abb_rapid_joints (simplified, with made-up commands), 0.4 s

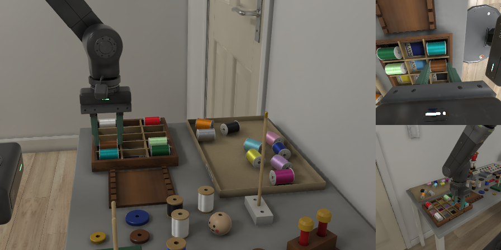R joints -8 26 117 0 37 101, 386 -17 45, 0 0 -100, -100 4 0, 42. Torso joints 349. Base. Camera 357 -985 471, 20 90 -38, 98 -22 1
MoveAbsJ [-8.5,26.0,117.2,0.1,36.7,100.6], v10, fine, tool0;
g_MoveTo 42.4;
Set_torso [348.9];
Set_base [0.0,0.0,0.0];

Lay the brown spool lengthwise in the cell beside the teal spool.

MoveAbsJ [-8.5,26.2,117.2,0.1,36.6,100.7], v10, fine, tool0;
g_MoveTo 57.4;
Set_base [0.1,0.0,0.0];
